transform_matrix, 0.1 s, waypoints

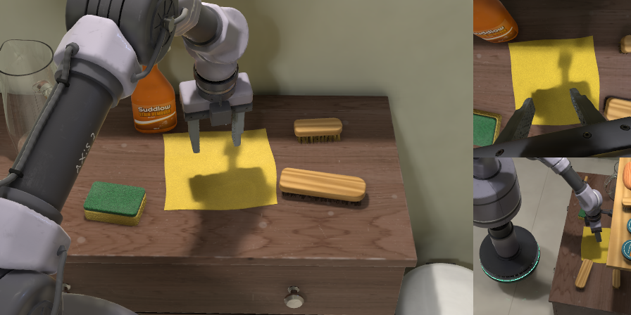R 314 -545 96, 15 -11 -98, -52 -86 1, 60. Camera -432 114 1028, 52 -49 -70, -69 -72 -1
matrix: 0.842 -0.517 0.154 0.314 -0.505 -0.856 -0.108 -0.545 0.187 0.013 -0.982 0.096; gripper: 0.060

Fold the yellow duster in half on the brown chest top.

matrix: 0.807 -0.561 0.184 0.328 -0.544 -0.828 -0.136 -0.551 0.228 0.010 -0.974 0.076
